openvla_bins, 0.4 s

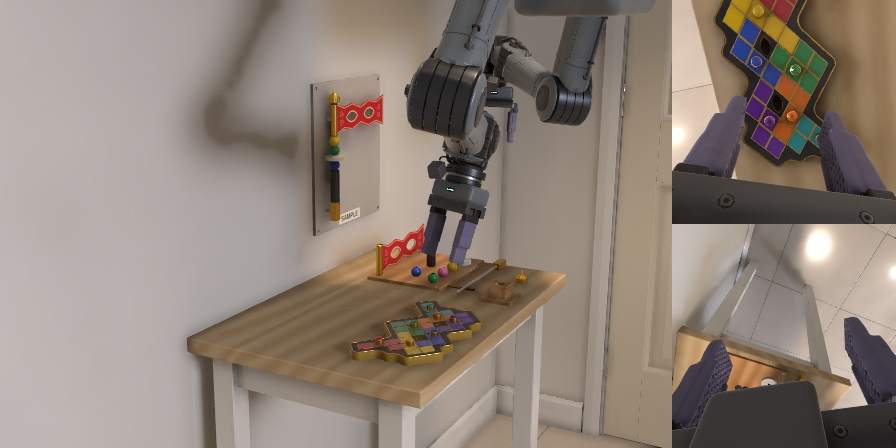R 374 -214 2215, -5 98 18, 100 4 2, 94. L 187 49 1579, -27 96 2, -60 -19 78, 60. Base. Camera 1333, -1 -97 -24

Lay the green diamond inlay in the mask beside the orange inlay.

128 128 128 128 128 128 255 130 125 129 128 131 130 162 128 128 128
